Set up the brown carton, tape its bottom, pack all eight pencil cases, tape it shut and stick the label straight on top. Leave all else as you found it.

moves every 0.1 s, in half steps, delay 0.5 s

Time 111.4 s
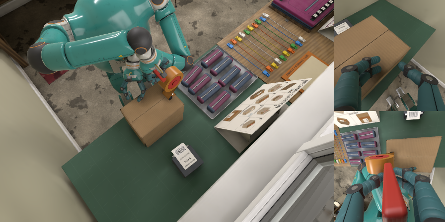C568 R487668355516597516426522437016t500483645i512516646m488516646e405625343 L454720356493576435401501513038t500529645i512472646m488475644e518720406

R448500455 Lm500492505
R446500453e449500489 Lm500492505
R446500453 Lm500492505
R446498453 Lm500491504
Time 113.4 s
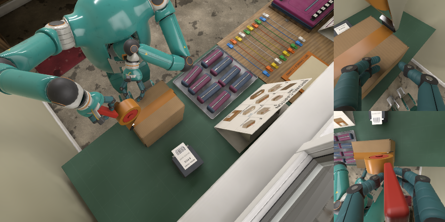C568 R441669317517597517426523437016t500483644i512516646m488516647e365633335 L454720356493576435401502513039t500529645i512472646m488472647e518720405

R467546462520500480500 Lm500492502
R479550470522500481500t500522489e496534491
R489548479522500479500
R503528490523500475500
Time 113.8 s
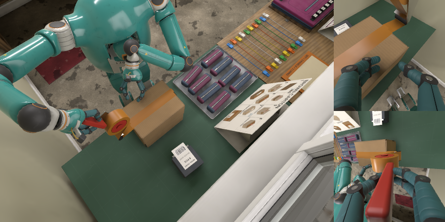C568 R429672306529591528430541441017t500482645i512515645m488515646e357640335 L453720356493576435401502513039t500529645i512472646m488471647e518720405

R508510500524500471500 Lm500493503
R506500502525500469500
R501502498525500469500
R499502496525500469500e502548492 Lm500493503
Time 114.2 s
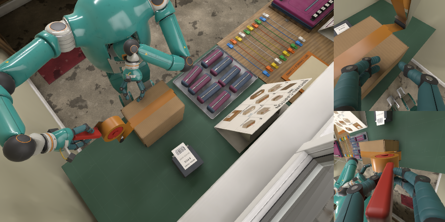C568 R422680299540583539437556447017t500482645i512515645m488515646e354648333 L453720356493576435401502513039t500529645i512472646m488471647e518720405

R499502498527500470500e503558490
R499502498527500470500t500520490e504562491
R502506499525500469500i500481494m500483494e506564493
R506518502518498478500t500518491i500476491m500477491
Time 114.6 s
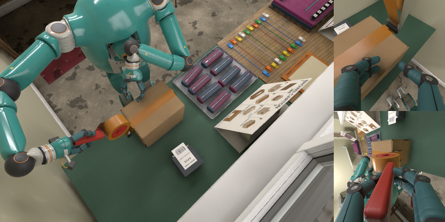C568 R423685298556563553451577459017t500482645i512515645m488516646e354655331 L454720356493576435401502513039t500529645i512472646m488471646e518719405

R507536504t500519490i500471489m500472489e504548499 Lm500494503
R511546507506498493500t500521489i500469487m500470488e502550501
R511546505i500468487m500470488e503548503
R511526505m500469487 Lm500495503
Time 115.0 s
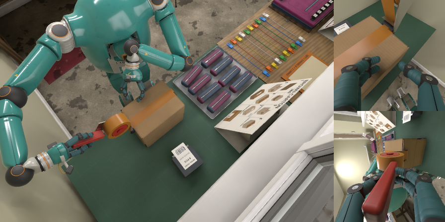C568 R422685297567541562468591474018t500485644i512521647m488520647e354666329 L453720356493576435401502513040t500529645i512472646m488471646e518720405

hold
hold
hold
R523486516500498500500i500468487
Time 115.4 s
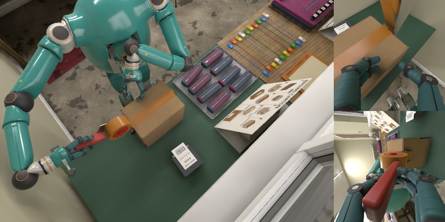C568 R421691297569535564473594478019t500487643i512524647m488523648e355675329 L453720356493576435401502513040t500529645i512472646m488471646e518720405

R535474526491500510500
R541468532486500513500 Lm500495504
R540470529486498515500
R538470527488498515500
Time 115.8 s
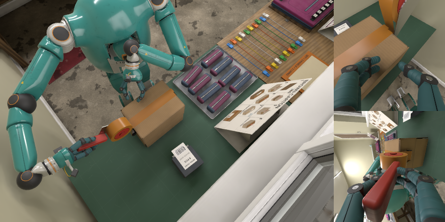C568 R421696297569535564473594478019t500487643i512523647m488522648e355677329 L454720356493576435401502513039t500529645i512472646m488471646e518719405

R535470526487500517500 Lm500495503
R516464510483502516500
R497458495478500513500
R488464484475500510500t500521490i500471487
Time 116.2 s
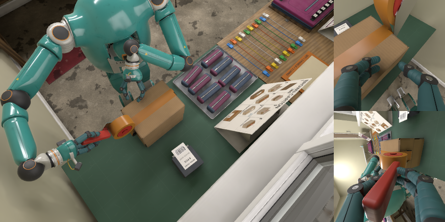C568 R426691301563550559461586468019t500486643i512523647m488522648e352672330 L454720356493576435401502513039t500529645i512472646m488472647e518719405

R490478483473502507500t500520491m500472488 L502522499
R494488482471504507500 L502506499m500494502
R496494482472504505500t500519491i500473488m500474488 L502486499
R499496489483502502500i500474489m500475489 L503468497e498480485
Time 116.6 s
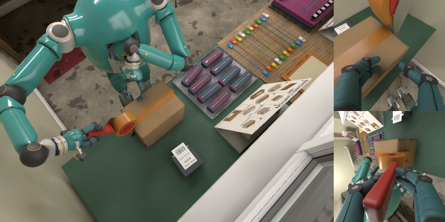C568 R431685304554567550449574456018t500485643i512521647m488520648e353664330 L454720356493576435401502513039t500529645i512472646m488472647e518719405

Rt500518492 L501458498m500501499e501468480
L500474500m500504498e503478488
R500502500500500500500 L500492500m500504498
Rt500517493i500475490m500476490
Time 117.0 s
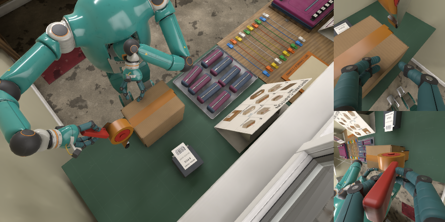C568 R429681301550580534443559443018t500485644i512520647m488520648e351658332 L454720356493577436401502513040t500529645i512472646m488471648e517719405

Ri500476490
Rm500477490
Ri500477490
R498502499t500516493m500478491
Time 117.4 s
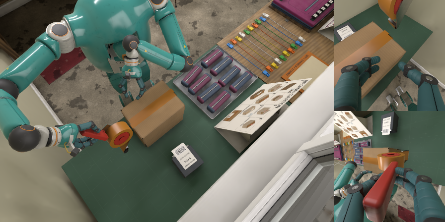C568 R428681300549582529443556440018t500484644i512520647m488520648e350657332 L454713356492577436401501513040t500529645i512472646m488469648e517714401

R498504501i500478491 L500504500
Rt500515494m500479491
hold
hold
hold
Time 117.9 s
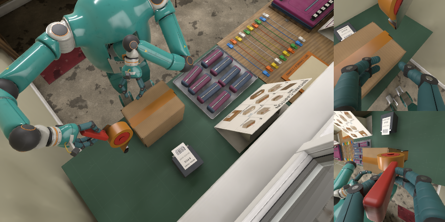C568 R428681300549583529442555440018t500484644i512520647m488519648e350657332 L454713356492577436401500513039t500529645i512472646m488472647e517714401

R498500501 L500502500500502500500 B500498503
R495500503501502498500 L500502500500504500500 B499496506
R491500504501504498500 L500502500500504500500 B498494510
R486498505501506498500 L500500500500506500500 B498492513
R486498505501506498500 L500500500500506500500 B498490515
R484500504502508499500 L499502498500506500500 B497489517
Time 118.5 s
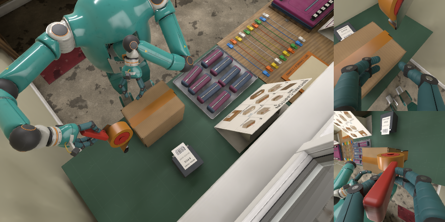C568 R428681300549583529442555440018t500484645i512519647m488519647e349657333 L454713356492577436401500513039t500529645i512472646m488472647e517715401

R484500506502508499500 L499502498500508500500 B497488520
R483498508501508498500t500514494i500479491 L500500500500508500500 B497487522
R483496508501508498500 L500500500500510500500 B497487522
R482498506501508498500 L501500498502510501500 B497487521
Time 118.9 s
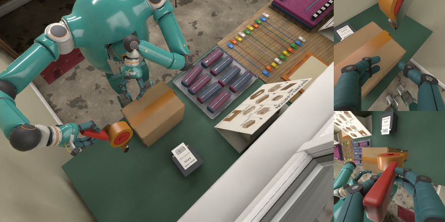C568 R428681300549583529443555439018t500484645i512519647m488519647e347657331 L454713356492577436401500513039t500529645i512472646m488472647e517715404

R484498506501508498500 L501500498502508501500 B497487521
R484500506500508500500 L500500500500508500500 B497487520
R484500506500508500500 L500502500500508500500 B497488519
R486498505501508498500 L500500500500506500500 B498490517
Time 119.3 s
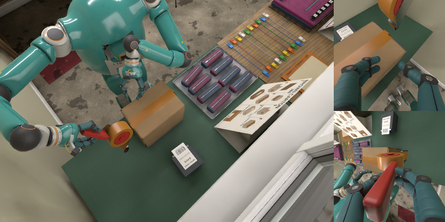C568 R428681300549582529442555440018t500484645i512519647m488519647e344656327 L454713356492577436401500513039t500529645i512472646m488472647e515715409

R490496506 L502500499500504500500 B498492514
R493496504502504499500 L502500499500504500500 B498494510
R495498503 B499496507
B500497504
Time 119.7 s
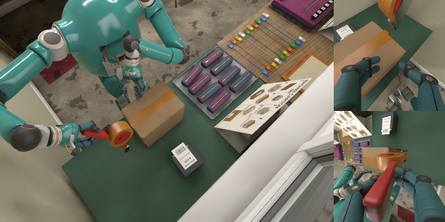C568 R428681300549582529443555439018t500483645i512519647m488518647e341655323 L454713356492577437401500513039t500529645i512472646m488472647e513715414

hold
hold
hold
hold
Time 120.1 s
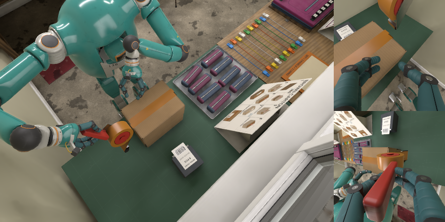C568 R428682300549582529442555440018t500483645i512519647m488518647e339654320 L454713356492577437401500513039t500529645i512472646m488472647e512715418

R498494501 L500496500
R498492499t500515494i500478490m500479491e501506498 Le498504483
Re502516494 Le498514468
Re504526491 L499500502e497522458
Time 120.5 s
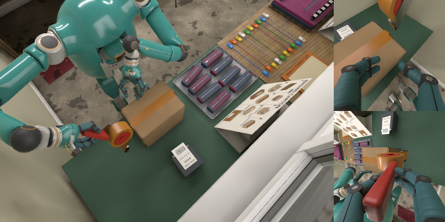C568 R428682300549582529443555440018t500483645i512519647m488518647e339654319 L454713356492577437401500513039t500529645i512472646m488472647e511715418

R499492502e504528491 Le494520453
R499494502e506530491 L498498499e499512456
R499498502e508528492 Le509500465
R500498500e506522493 L500500500e514492477
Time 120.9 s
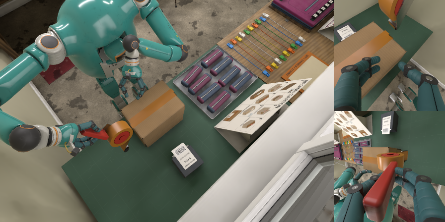C568 R428681300549582529443555440018t500483645i512519647m488518647e339655319 L454713356492577437401500513039t500529645i512472646m488472647e511715417

Re503512497 Le511494489
hold
hold
hold
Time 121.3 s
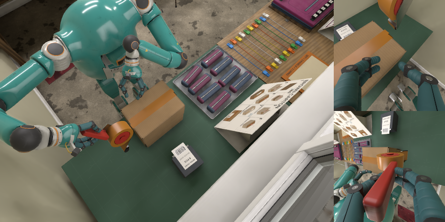C568 R428682300548583529442555440018t500483645i512519647m488518647e340661317 L454713356492577437401500513039t500529645i512472646m488472647e511720408

hold
hold
R533514463495498511500
R567528425488496524500
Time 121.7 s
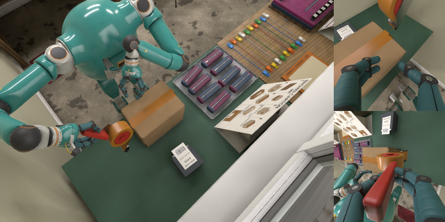C568 R428681300548582529443555439018t500483645i512519647m488518647e341664316 L454713356492577437401500513039t500529645i512472646m488472647e513718405

R588536409486496531500
R584536410484496531500
R567540418483496526500
R549546426484498523500
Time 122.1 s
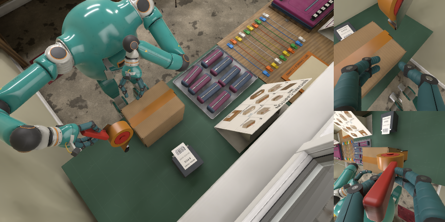C568 R428681300548582529443555440018t500483645i512519647m488518647e341664316 L454713356492577437401500513039t500529645i512472646m488472647e513718405

R516560438486500515500i500481492
R485572448488500505500e493522496
R460578463488500497500e445532490
R452574477490500491500e419536493
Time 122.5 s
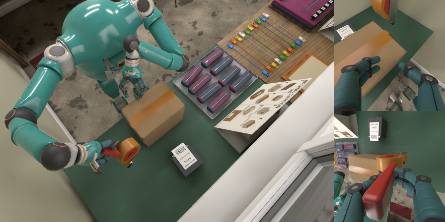C568 R444689282530593522435537433018t500483645i512518646m488518647e371666307 L454713356492577437401500513039t500529645i512472646m488472647e513718405

R458560501487500486500
R463544523484500483500
R458530541478500475500
R450530547474500472500
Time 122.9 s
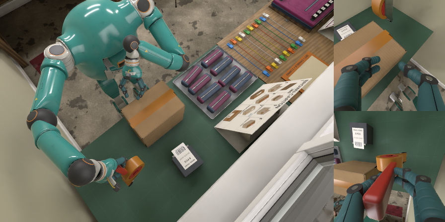C568 R448702268519597514433523430018t500482645i512517646m488517647e384668307 L454713356492577437401500513039t500529645i512472646m488472647e513719405

R450538547473500470500
R461550539470500465500
R473556530468500463500
R488558515473500468500t500518493
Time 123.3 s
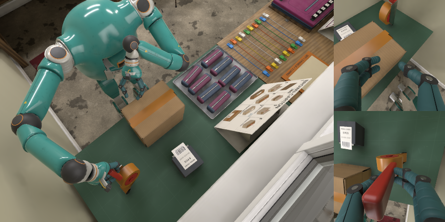C568 R440715267527596503435521427018t500482645i512517646m488517647e364675307 L454713356492577437401500513039t500529645i512472646m488472647e513718405

R498556499479500472500
R503552495482498475500
R505546495484498481500
R507538496489500487500
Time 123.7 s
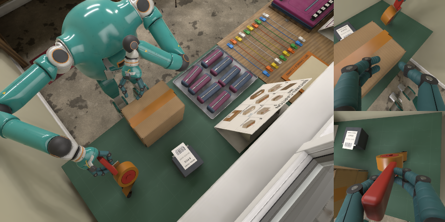C568 R430721276548585480439517423018t500482645i512516646m488517647e335670318 L454713356492577437401500513039t500529645i512472646m488472647e513719405

R507534496493500488500
R507534496493500488500
R509534498491498487500
R507532498491498487500e490568499
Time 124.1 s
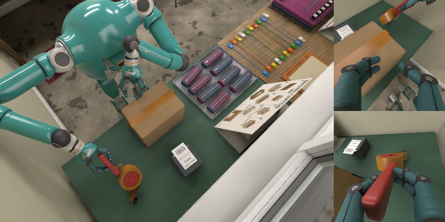C568 R429730277563569466442513420018t500482645i512516646m488517647e327667325 L454713356492577437401500513039t500529645i512472646m488472647e513719405

R508542492488500484500e481610508
R510558484481502476500e480656522
R514568479476502473500e489688543
R514572479474500472500
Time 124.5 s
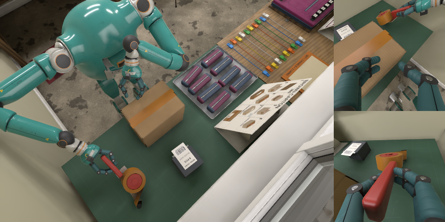C568 R431738276571556458444510418017t500482645i512516646m488517647e327673323 L454713356492577437401500513039t500529645i512472646m488472647e513719405

R513568483476500475500
R509564490479502478500
R505554495482502481500t500517494i500484494m500482492
R502538501489502489500t500508498i500492498m500491497
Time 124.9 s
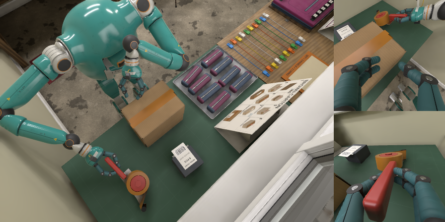C568 R433745275577544454445508417017t500482645i512516646m488517647e323696325 L454713356492577437401500513039t500529645i512472646m488472647e513718405

Rt500500499i500501500m500501500
Rt500499500i500501500m500502500
R502500501500500500500t500498500i500502500m500503500
Rt500497500i500503500m500503500
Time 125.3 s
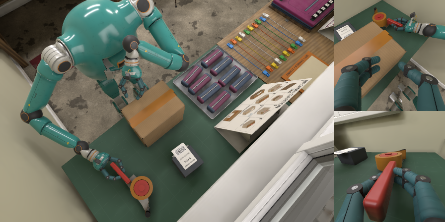C568 R437761270583517448447502416017t500482645i512516646m488517647e327736342 L454713356492577437401500513039t500529645i512472646m488472647e513719405

Rt500491500i500509500m500509500
Rt500491500i500510500
Rt500494500i500507500
Rt500498500i500503500
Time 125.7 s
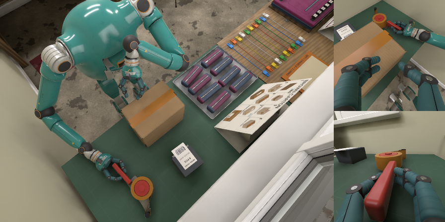C568 R437766270584510446446500416021t500480645i512518646m488519647e332746349 L454713356492577437401500513039t500529645i512472646m488472647e513719405

hold
hold
hold
hold
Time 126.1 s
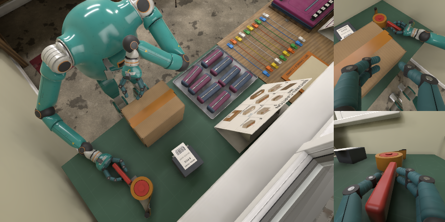C568 R437766270584510446446500416036t500473646i512525646m488526647e332746349 L454713356492577437401500513039t500529645i512472646m488472647e513719405

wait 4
R499498498
hold
R500498500
hold
hold
R498494501m500501500
R493470504t500491500i500509500m500509500
